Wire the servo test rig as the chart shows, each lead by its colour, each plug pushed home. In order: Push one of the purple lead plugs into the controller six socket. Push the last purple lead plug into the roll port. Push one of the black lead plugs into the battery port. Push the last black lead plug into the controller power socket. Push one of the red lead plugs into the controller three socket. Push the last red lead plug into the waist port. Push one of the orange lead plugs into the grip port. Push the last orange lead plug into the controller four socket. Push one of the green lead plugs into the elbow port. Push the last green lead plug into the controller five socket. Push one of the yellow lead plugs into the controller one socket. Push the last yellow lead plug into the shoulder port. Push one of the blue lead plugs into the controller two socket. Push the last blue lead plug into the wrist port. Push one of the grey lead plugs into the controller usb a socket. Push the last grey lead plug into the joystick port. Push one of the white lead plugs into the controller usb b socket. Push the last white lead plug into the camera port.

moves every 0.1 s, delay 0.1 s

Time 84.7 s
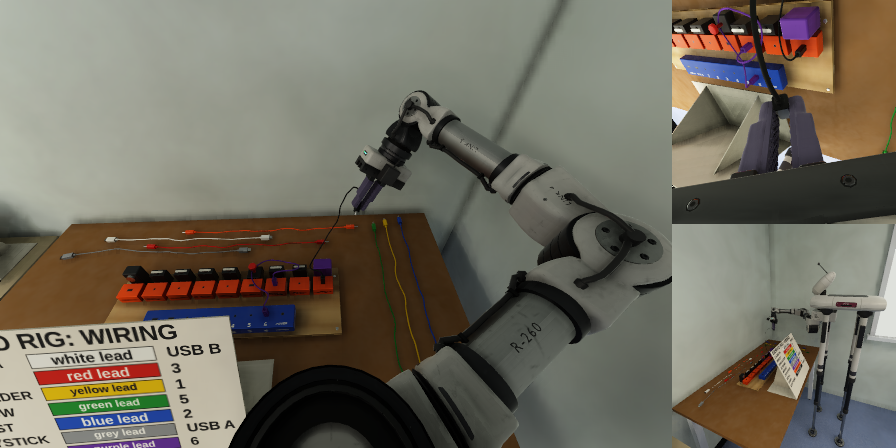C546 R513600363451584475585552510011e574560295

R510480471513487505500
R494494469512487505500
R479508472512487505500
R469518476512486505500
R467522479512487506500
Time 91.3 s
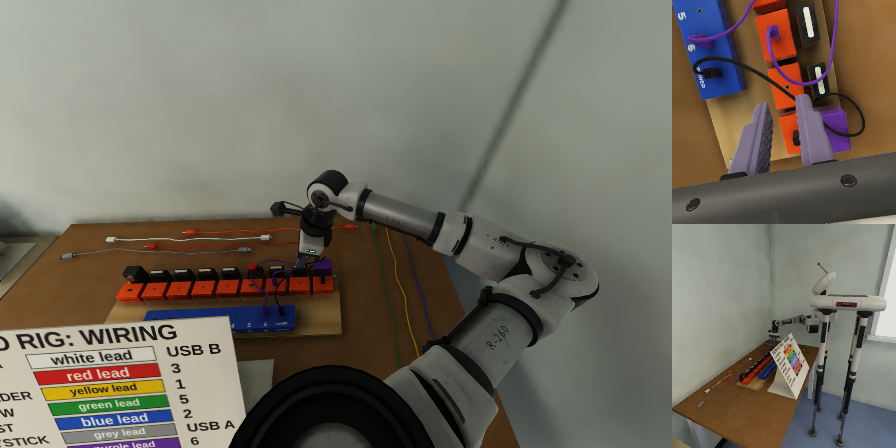C546 R476632349471596499496500600021e571578303

R509502553501501485500
R510504552501500485500
R510509551501500484500
R509517549501500484500
R508528543501500484500
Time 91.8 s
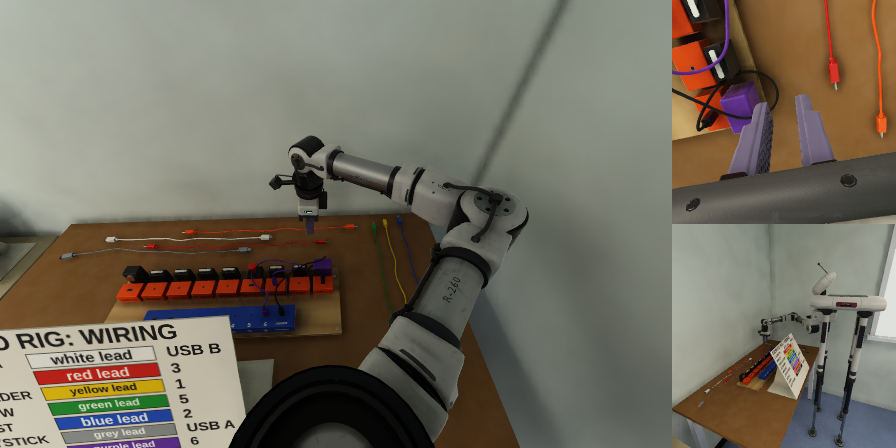C546 R481633377499600499496501600021e552569321

R507535532502500484500
R505537517502500484500
R503533506501500485500
R501525501501500488500
R501516501501500491500
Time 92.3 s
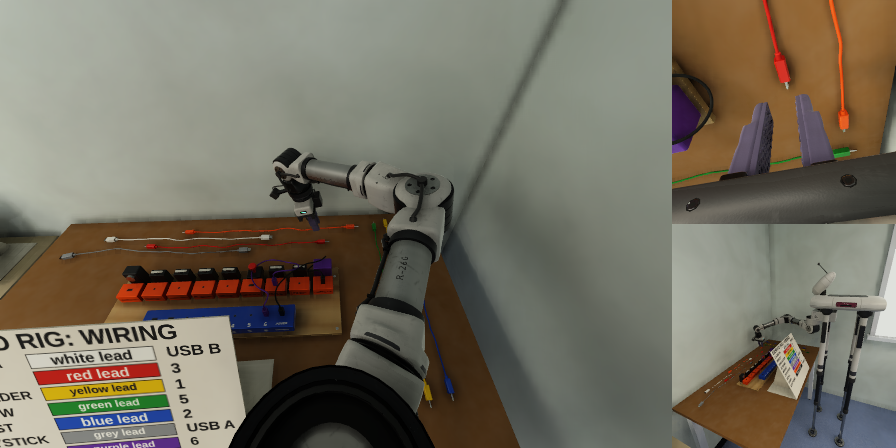C546 R483649391527596501497500600021e533572332

R501507500
hold
hold
hold
R502505500500500496500
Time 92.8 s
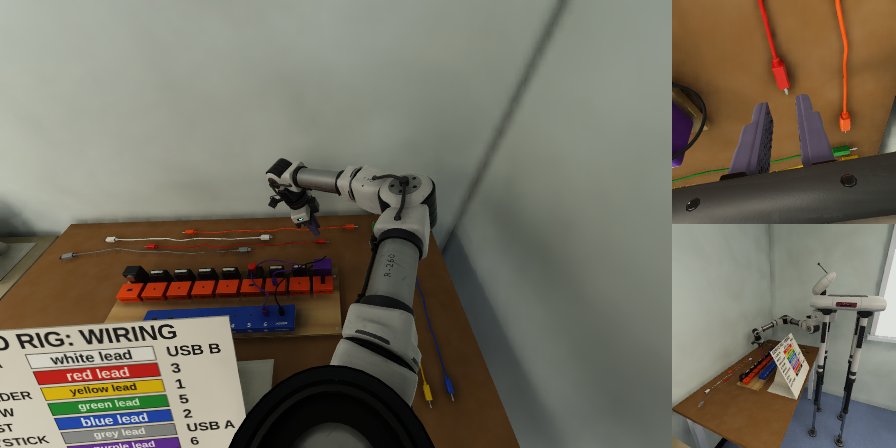C546 R483653391534594501497500600021e529573334

R505510500500500491500
R505513499500500487500
R504512500500500484500
R503512500501499482500
R503512500501499482500
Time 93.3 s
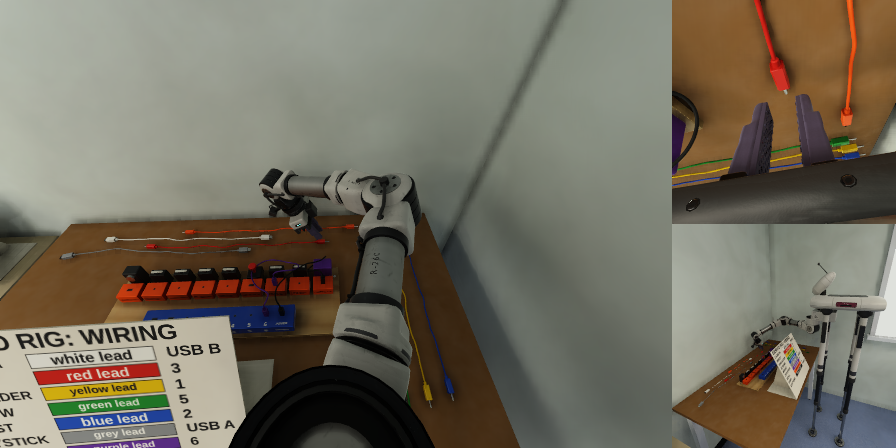C546 R485658391550586501497500600021e521575337

R503512499500500483500
R502512500501500483500
R500512500501499486500
R499511500501499489500
R500507500
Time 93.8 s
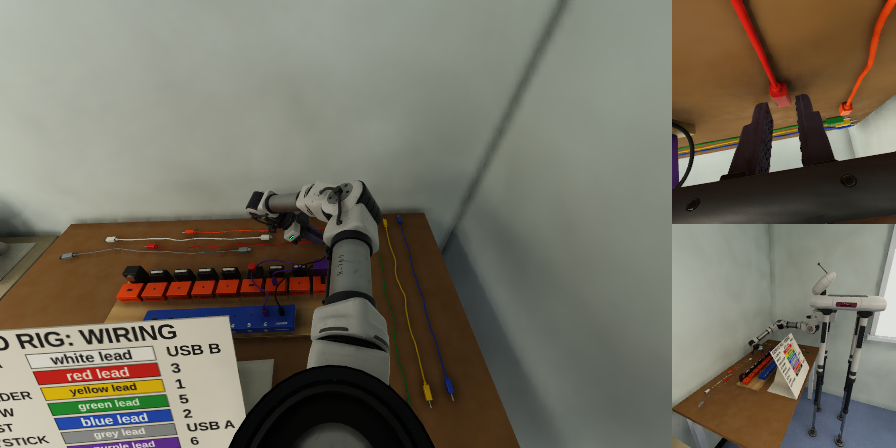C546 R487664391574567503496500600021e505582339

R500503500500500498500
R501500500
hold
R500500500500500500479
hold
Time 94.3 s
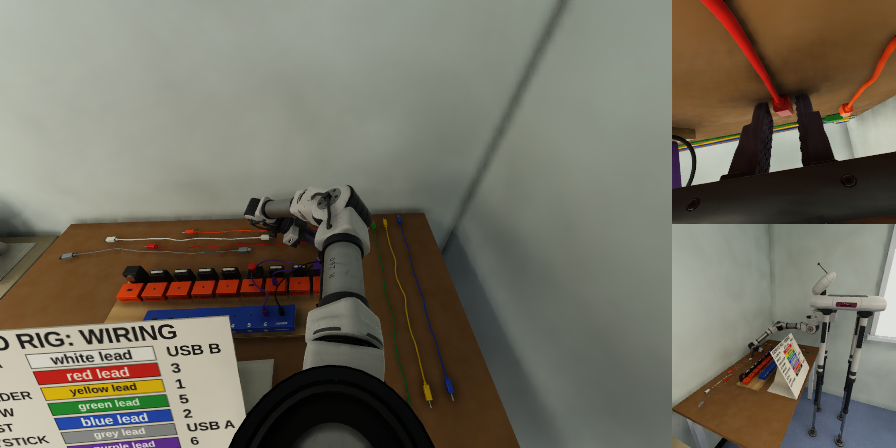C546 R487666391578563504496500600021e501584339

hold
hold
R500499500
R500493500500499502500
R500484500500499504500
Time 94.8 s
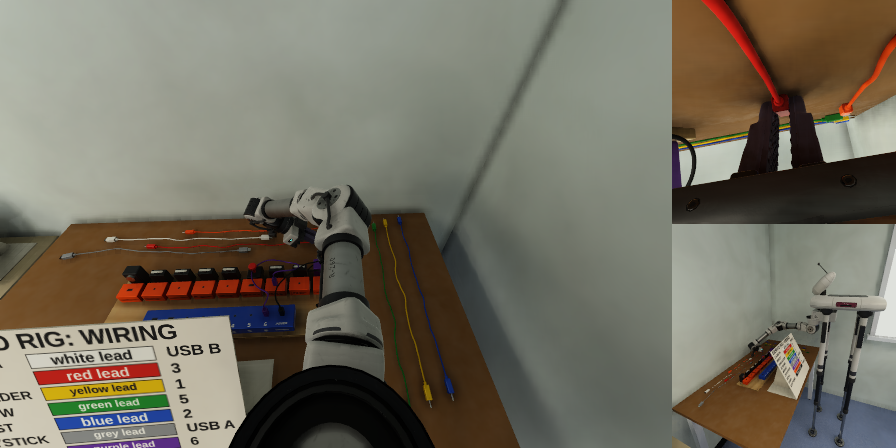C546 R487665391578563504495500600011e501584339

R500473500500498508500
R501465500499498511500
R502456500499497513500e535468494
R505451501499497514500
R510450501498497514500
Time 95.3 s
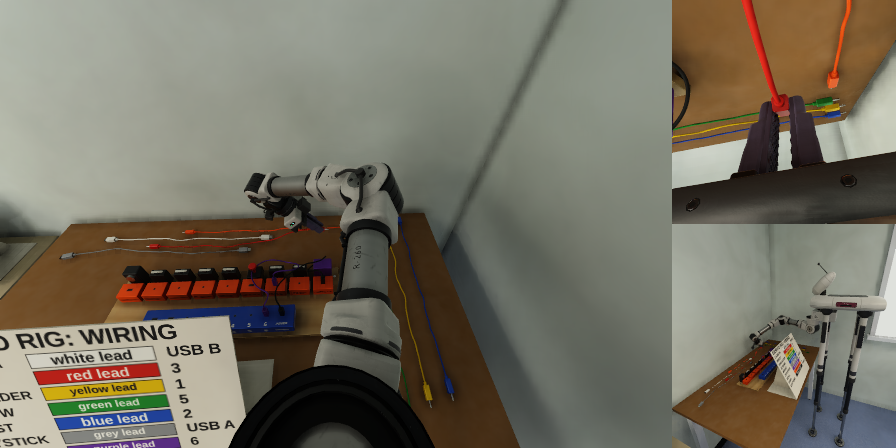C546 R487647391565576507490499600011e514571338

R516452502498497513500
R527460503498497513500
R535469501498497513500
R526481489498497513500
R507491475498497513500
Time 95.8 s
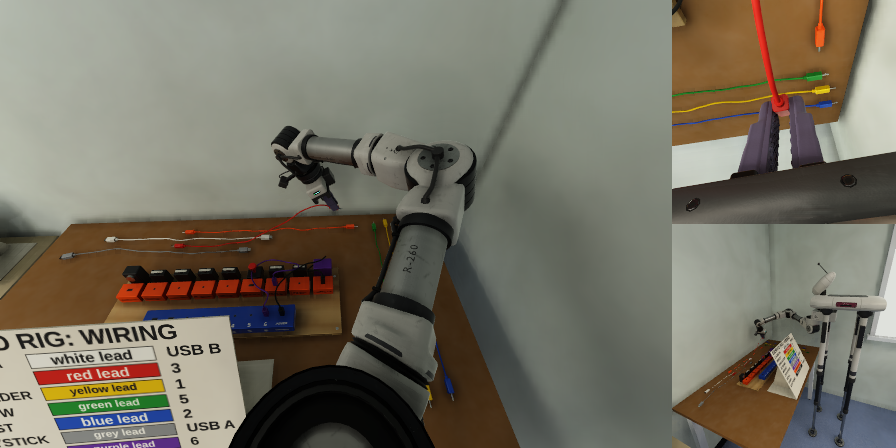C546 R500626391543590507485499599011e536556328

R484497467497496513500
R469500465497497513500
R461502465497497514500
R460502466497497514500
R459502467496497514500e506515500
